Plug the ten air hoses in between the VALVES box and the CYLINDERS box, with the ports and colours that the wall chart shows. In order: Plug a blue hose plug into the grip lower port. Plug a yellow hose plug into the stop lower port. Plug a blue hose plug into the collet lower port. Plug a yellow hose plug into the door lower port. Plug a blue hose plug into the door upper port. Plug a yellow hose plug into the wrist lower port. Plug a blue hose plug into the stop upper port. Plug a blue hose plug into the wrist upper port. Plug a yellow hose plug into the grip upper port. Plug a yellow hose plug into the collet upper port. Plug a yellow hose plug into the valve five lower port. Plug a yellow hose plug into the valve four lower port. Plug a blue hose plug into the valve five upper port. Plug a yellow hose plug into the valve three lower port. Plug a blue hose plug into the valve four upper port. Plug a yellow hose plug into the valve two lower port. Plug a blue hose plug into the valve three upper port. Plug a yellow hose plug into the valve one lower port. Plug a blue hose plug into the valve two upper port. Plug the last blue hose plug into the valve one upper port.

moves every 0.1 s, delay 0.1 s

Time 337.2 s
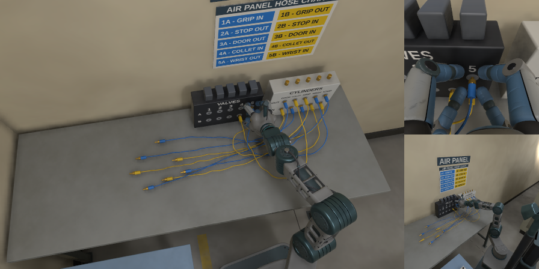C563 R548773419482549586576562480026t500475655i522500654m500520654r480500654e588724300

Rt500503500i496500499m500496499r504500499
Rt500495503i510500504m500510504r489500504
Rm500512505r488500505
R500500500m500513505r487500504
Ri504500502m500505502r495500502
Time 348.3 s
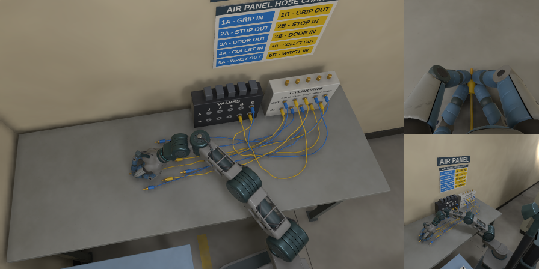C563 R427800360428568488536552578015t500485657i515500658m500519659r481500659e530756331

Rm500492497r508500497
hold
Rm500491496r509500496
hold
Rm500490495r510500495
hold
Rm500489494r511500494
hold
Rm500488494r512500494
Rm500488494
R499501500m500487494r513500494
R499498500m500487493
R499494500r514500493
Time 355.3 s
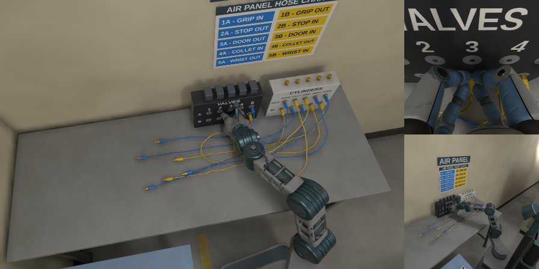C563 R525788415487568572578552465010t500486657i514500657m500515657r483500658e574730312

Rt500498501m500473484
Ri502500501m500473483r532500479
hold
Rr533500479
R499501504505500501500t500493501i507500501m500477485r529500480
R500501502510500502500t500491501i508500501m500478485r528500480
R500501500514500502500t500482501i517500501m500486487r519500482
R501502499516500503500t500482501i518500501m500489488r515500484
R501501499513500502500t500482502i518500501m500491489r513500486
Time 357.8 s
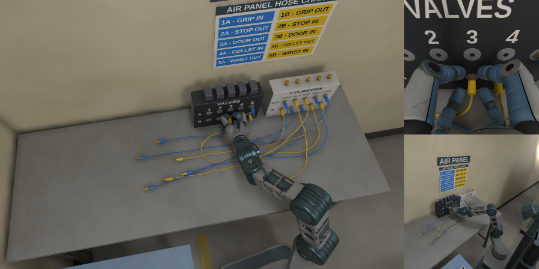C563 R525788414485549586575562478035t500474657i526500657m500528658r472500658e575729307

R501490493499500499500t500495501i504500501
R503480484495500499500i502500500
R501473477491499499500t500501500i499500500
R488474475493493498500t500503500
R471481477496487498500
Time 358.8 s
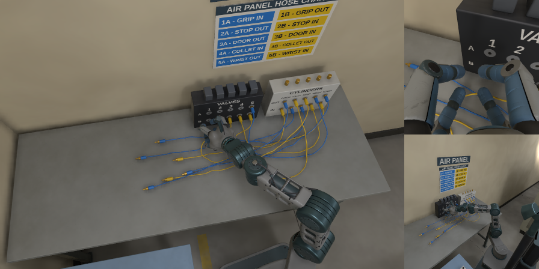C563 R496776394456561566583556504035t500473658i527500658m500527657r472500658e577726303

R442503485498474499500i498500500r502500500
R442504485498474499500i499500500
R442505485498474499500e473518528
R442507486498474498500
R443509487498475498500
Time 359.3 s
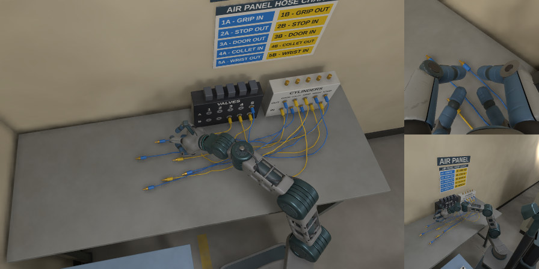C563 R465778386434565537575553540032t500474657i526500657m500526657r474500657e563734315

R441510487499476499500
R442512487499477499500
R448514489499479499500
R456516491499483499500
R470516494500488499500
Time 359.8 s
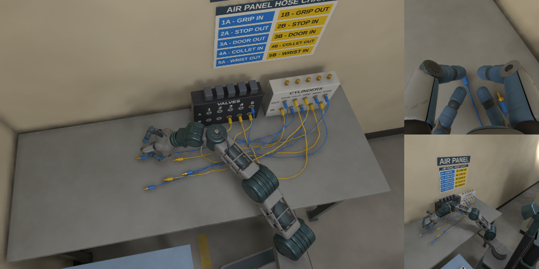C563 R436785379427568509556552564032t500474657i526500657m500526657r474500657e537750331

R482515496500491500500
R493509498
hold
hold
hold
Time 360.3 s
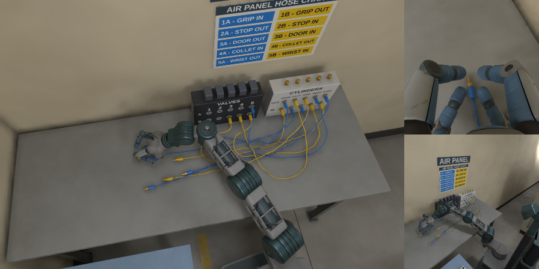C563 R432789377427568503551552569032t500474657i526500657m500526657r474500657e530756334

hold
hold
hold
R500499500
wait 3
R500508501
R501517501
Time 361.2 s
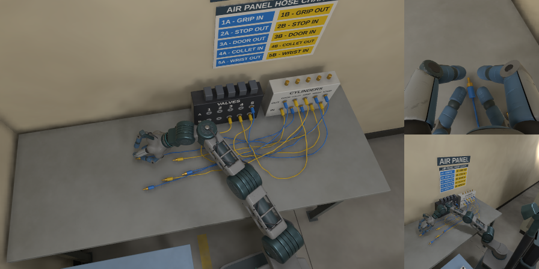C563 R432789377427568503551552569032t500474657i526500657m500526657r474500657e531756334

R501522501e508506502
R501520500e507507502
R500516500e504504501
R500510500t500504500i495500500m500495500r505500500
R500507500
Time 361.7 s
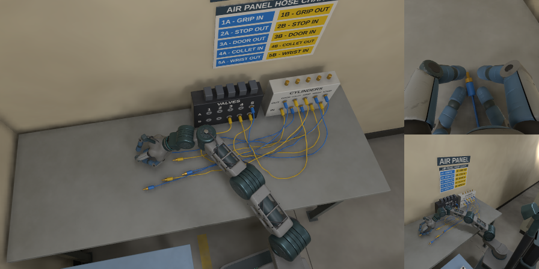C563 R432799377427568503551552569032t500474657i526500657m500526657r474500657e534758334

R500504500t500504500i495500500m500495500r505500500
R500504500t500504500i495500500m500495500r505500500
R500504500t500504500i495500500m500495500r499500500
Rt500504500i495500500m500495500r499500500
Rt500505500i495500500m500494500
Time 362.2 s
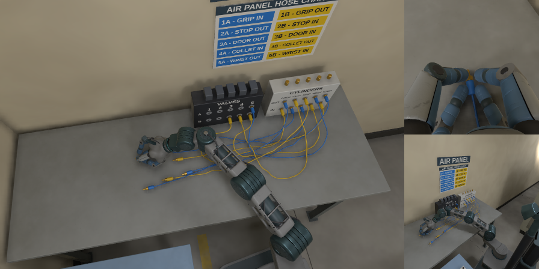C563 R432800377427568503551552569019t500481657i518500658m500520658r480500657e534758334

Rt500505500i495500500m500494499
Rt500505500i495500500m500493499
Rt500505500i495500500m500492499
Rt500498500i502500500m500497498r506500500
Rr507500500
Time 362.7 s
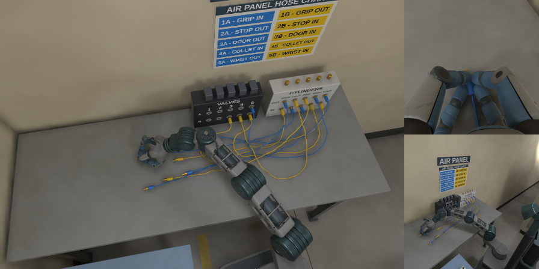C563 R432800378427568503551552569010t500488658i512500658m500517660r479500657e534758334

Rm500497497r508500500
Ri502500500m500496497r508500499
Rm500495497r508500498
R499503500m500494497r508500498
Rm500493497r508500497
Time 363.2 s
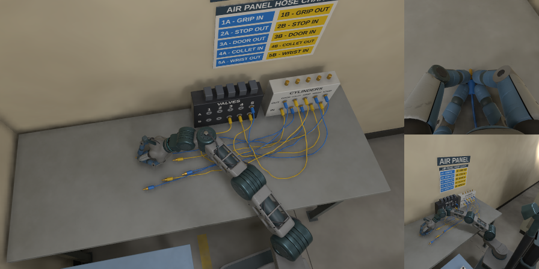C563 R432800377427568503551552569016t500484657i515500658m500519658r482500659e534758334

Rm500492497r509500497
Rm500491496r509500496
hold
Rm500490496r510500495
Rm500489496
R499502500
Rm500488495r511500494
hold
Rm500487494r512500494
Rr512500494
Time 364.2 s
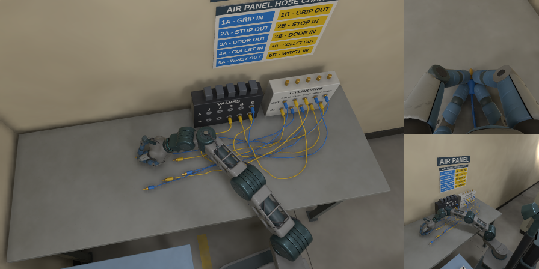C563 R432800377427568503551552569015t500484657i515500658m500518659r482500659e534758334

Rm500486494r513500494
R500500500r513500493
R500498500m500485493r514500493
R499494500
R499490500r515500493
R504487500500501500500m500484492r515500492
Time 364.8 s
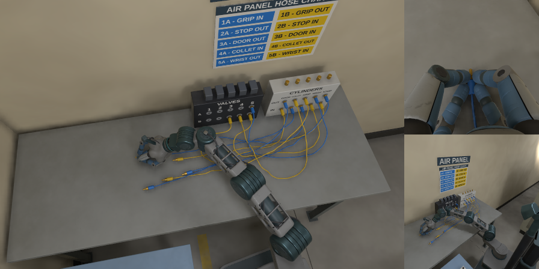C563 R432799377427568503551552569015t500484657i515500658m500518659r482500658e534758334

R511486502500504500500
R523485505500509500500m500483492r516500492
R537484508500513500500m500483491
R551483510500516500500m500482491r517500491
R559482512500520499500
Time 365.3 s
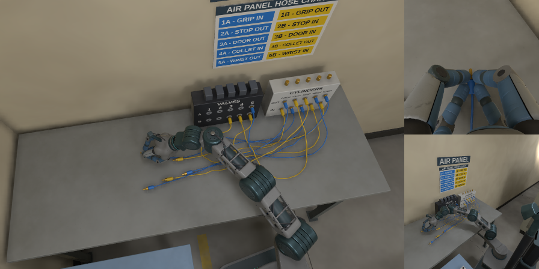C563 R444791380428568514560552560015t500484657i515500658m500518658r482500658e549746327

R562484513500522499500e548472471
R562485513500523499500m500481490r518500491e544476471
R563486515500524499500e539478472
R562486515500525499500r518500490e534479472
R562488516500525499500m500480490r519500490e529484476
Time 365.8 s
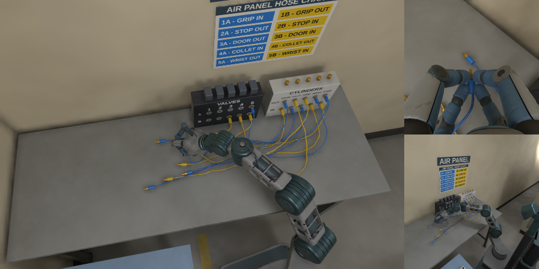C563 R477783388440568542580552531014t500484657i515500658m500518658r482500658e572733312

R561488516500525499500m500480489
R561488517500525499500m500479489
R560489519499525499500r520500490
R560490521499524500500m500479488r520500489
R560490522500524500500m500478488
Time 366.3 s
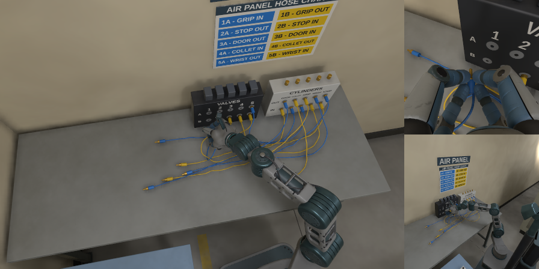C563 R511777398464568564585552492014t500484657i515500658m500518658r483500658e583727303

R556491523500521499500r521500489
R547493523500518499500
R534495522500514499500m500477487
R520497519500510499500r521500488
R509499514500506500500r522500488
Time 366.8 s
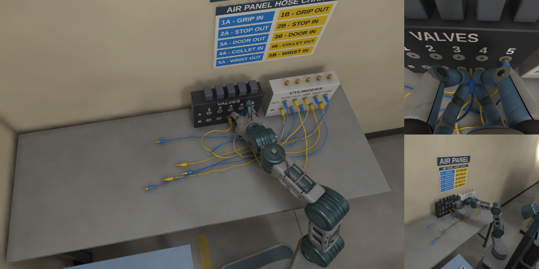C563 R536773409486568572578552466014t500484657i515500658m500517658r483500658e584727305

hold
Rm500476486
hold
Rr523500487
Rm500475486
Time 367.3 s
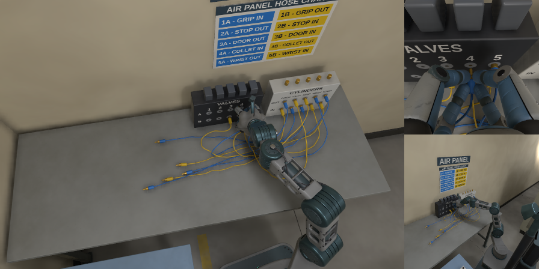C563 R538773412489568572577552463014t500484657i515500658m500517658r483500658e583727306

hold
R500501501m500475485
R500502501r524500486
R499502502500501499500m500474485
R499501503
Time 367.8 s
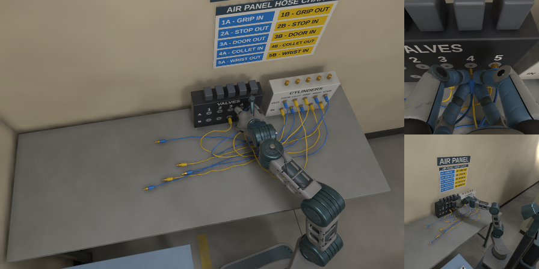C563 R538773412490568572577551462014t500484657i515500658m500517658r483500658e583728306

R499501504r525500486
R500500504m500474484
R499499505m500473484r525500485
R498499506
R499499505r526500485
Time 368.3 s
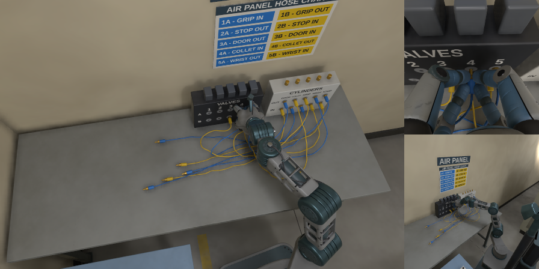C563 R537773415490569572577551462014t500484657i515500658m500517658r483500658e581728308

hold
R500500502m500472483
hold
Rr526500484
Rr527500484
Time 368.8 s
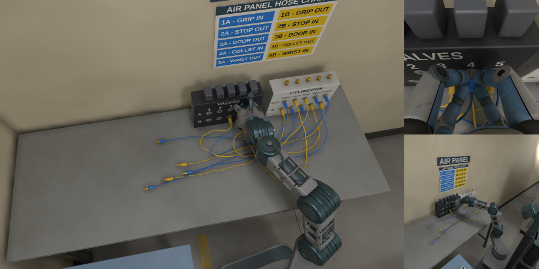C563 R537773415490569572577551462014t500484657i515500658m500517658r483500658e581729308

Rm500471483
Rm500471482
hold
R500500503r527500483
R499500504m500470482r528500483
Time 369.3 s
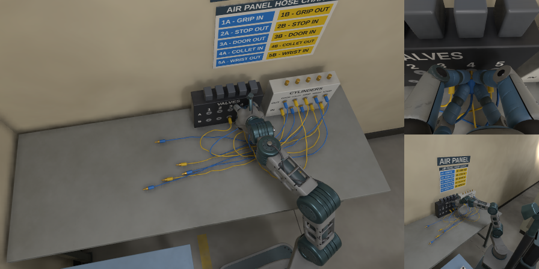C563 R537773415490569572577551462014t500484657i515500658m500517658r483500658e581729308

R499500506m500470481
R499500505501500501500
R499500505
R499500505502500500500
R499501506m500469481r529500482
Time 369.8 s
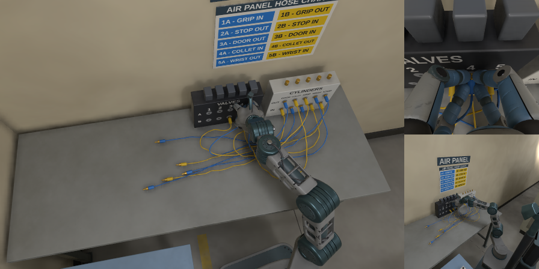C563 R537773416490568572577551462014t500484657i515500658m500517658r483500658e580729309

R499501506
hold
R499501506m500469480
R499501507r530500482
hold
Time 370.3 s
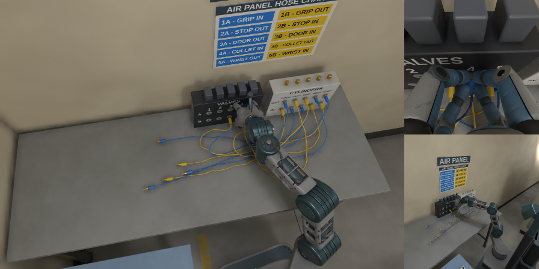C563 R537773417490568573577551462013t500485657i515500658m500517658r483500658e580729310

R499501506502499501500r530500481
R499501507m500468480
hold
Ri502500501r531500481
Rt500497502i503500501
Rm500468479
Ri504500501r531500480
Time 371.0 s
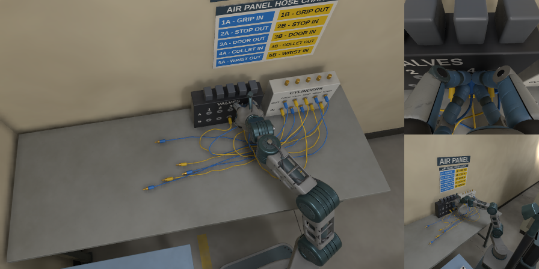C563 R537773417489567573577552463011t500486657i514500657m500517658r483500658e580729310

R499501506502501500500t500492502i508500501m500472480r527500481
R500501504506501501500t500491502i509500501
R500501502511500502500t500489503i510500502m500473481r525500482
R500500501515500502500t500480503i518500502m500482484r517500485
R500500500516500502500t500479502i519500502m500484484r516500485e509501489
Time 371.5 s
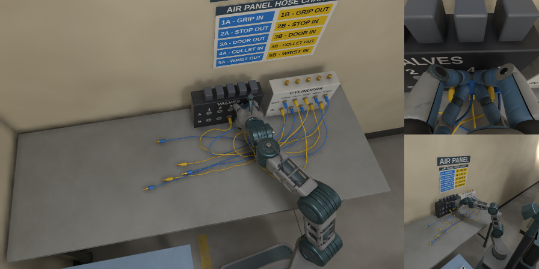C563 R537774417489560580576556468013t500484656i518500656m500516657r483500657e583728306

R500499500511499502500t500478502i519500502m500486486r514500486
R500499501505499501500t500481503i516500502m500489489r511500489
Rt500486503i512500502m500495496r506500495
Rt500500501i498500500m500508506r495500504
Rt500506499i489500498m500507507r496500505
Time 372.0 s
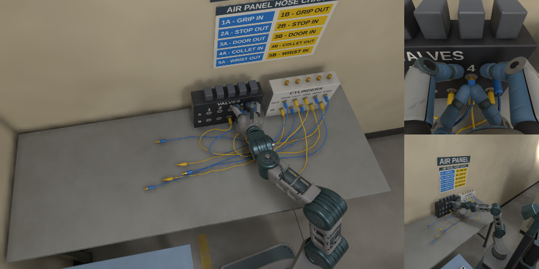C563 R537773416487548587576561477020t500470655i532500656m500509647r488500648e585728304

Rt500508499i486500497m500504505r499500504
hold
Rm500500501r502500500
Rt500495504i507500504m500514506r487500505
Rt500495503m500517506r484500505
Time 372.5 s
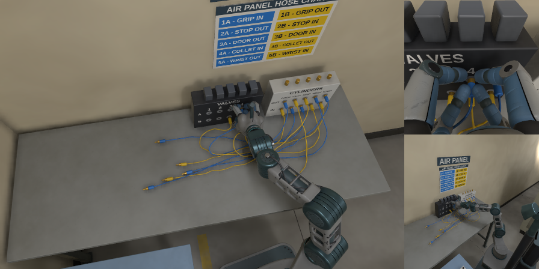C563 R537773417487548587575561477017t500478655i519500653m500514652r485500653e585729304

Rt500494503m500519506r484500505
Rt500493503m500510503r493500502
Ri504500501m500502500r499500500
Rt500492503i505500502r502500500
Rt500492503m500497499r502500499
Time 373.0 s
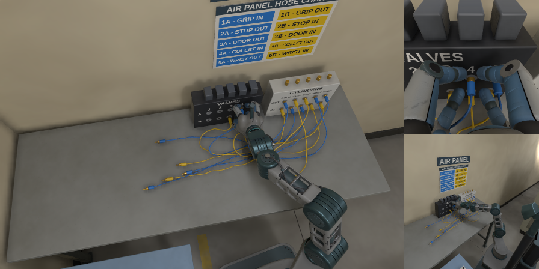C563 R537773416487548587575561477034t500476657i525500657m500529658r472500658e585728304

Rt500491503i505500502
Rt500491503m500498500
Rt500490503i505500502r501500500
Rt500490503i505500502m500499500
Rt500490503i506500502
Rt500489503
hold
Rt500489503
hold
R499498502
R500494498t500489503i506500501
R501485491498501500500t500490503i505500501
R503475483493501499500i500500499
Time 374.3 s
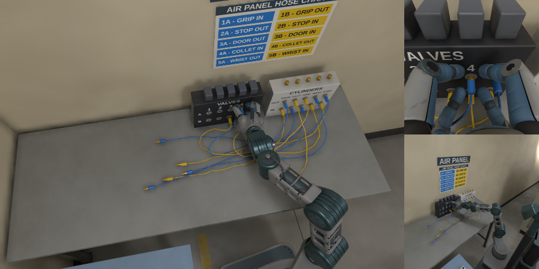C563 R537772415488549586576561476041t500467659i531500658m500527658r473500657e586728302

R497473475491496499500t500503500i496500499
R485481470494486499500t500508498
R471492469496477499500t500508498
R462501469497472499500t500505498
R457508470497470498500i499500500
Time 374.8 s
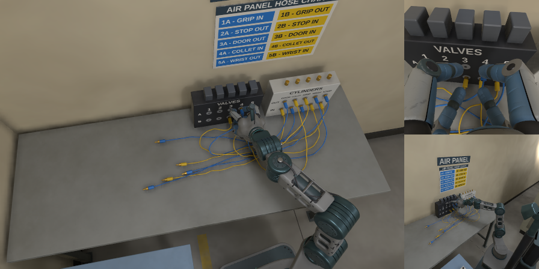C563 R529763401470558576581557488038t500471658i528500658m500527658r473500657e593724295

R457511472497469498500
R458513474496469499500t500503499i496500499m500496499r504500499
R459514476497469499500t500509496i487500494m500486494r514500494
R459515477498468498500t500503499i495500498m500495498r505500498
R458517477498468498500t500508497i486500494m500486494r514500494
